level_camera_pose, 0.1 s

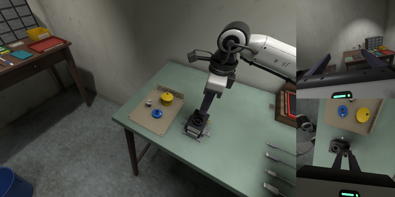R 204 402 351, 0 100 0, 43 0 90, 22. L -660 21 -70, -79 7 61, 61 0 79, 128. Base. Head -12 45. Camera 488, 0 71 71, 100 0 0
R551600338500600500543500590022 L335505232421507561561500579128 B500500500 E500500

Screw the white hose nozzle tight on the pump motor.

R551600338500600500581500559000
